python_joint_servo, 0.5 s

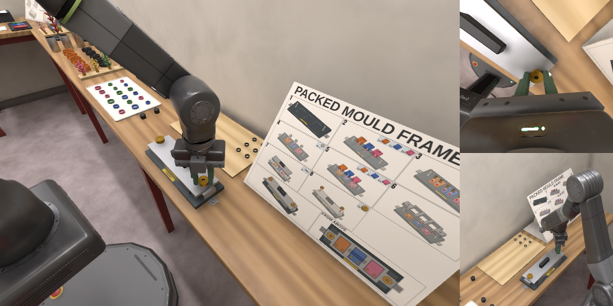R joints 23 37 103 0 40 -61, 416 -220 60, 0 0 -100, 62 -79 0, 27. Torso joints 437. Camera 193 -479 482, 57 44 -69, 63 -78 2
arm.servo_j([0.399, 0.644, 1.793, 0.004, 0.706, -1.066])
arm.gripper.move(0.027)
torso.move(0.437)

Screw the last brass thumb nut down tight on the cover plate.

arm.servo_j([0.400, 0.646, 1.792, 0.004, 0.703, 0.050])
arm.gripper.move(0.000)
